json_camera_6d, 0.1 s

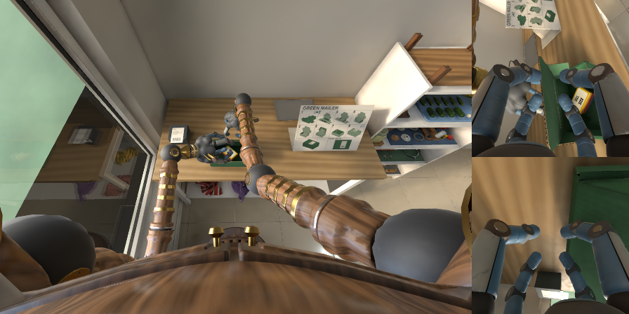R -18 -165 1126, -18 34 92, -72 59 -36, 54, tips 0 -37 179, 36 0 179, 0 37 179, -37 0 179. L -42 -52 908, 76 -14 63, 35 91 -22, 48, tips 0 34 179, 34 0 178, 0 -33 178, -34 0 179. Base. Head -1 62. Camera 1895, 0 -47 -88
{"right": {"position": [-0.018, -0.165, 1.126], "rotation": [0.668, 0.731, -0.139, -0.722, 0.591, -0.360], "gripper": 0.054, "thumb": [0.000, -0.037, 0.179], "index": [0.036, 0.000, 0.179], "middle": [0.000, 0.037, 0.179], "ring": [-0.037, 0.000, 0.179]}, "left": {"position": [-0.042, -0.052, 0.908], "rotation": [0.544, -0.383, -0.747, 0.347, 0.913, -0.215], "gripper": 0.048, "thumb": [0.000, 0.034, 0.179], "index": [0.034, 0.000, 0.178], "middle": [0.000, -0.033, 0.178], "ring": [-0.034, 0.000, 0.179]}, "base": [0.000, 0.000, 0.000], "head": [-0.016, 1.081]}

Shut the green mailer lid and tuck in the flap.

{"right": {"position": [-0.030, -0.166, 1.149], "rotation": [0.692, 0.695, -0.196, -0.717, 0.629, -0.302], "gripper": 0.054, "thumb": [0.000, -0.037, 0.179], "index": [0.036, 0.000, 0.179], "middle": [0.000, 0.037, 0.179], "ring": [-0.037, 0.000, 0.179]}, "left": {"position": [-0.031, -0.062, 0.904], "rotation": [0.510, -0.515, -0.689, 0.408, 0.850, -0.333], "gripper": 0.048, "thumb": [0.000, 0.034, 0.179], "index": [0.034, 0.000, 0.179], "middle": [0.000, -0.034, 0.179], "ring": [-0.034, 0.000, 0.179]}, "base": [0.000, 0.000, 0.000], "head": [-0.014, 1.081]}
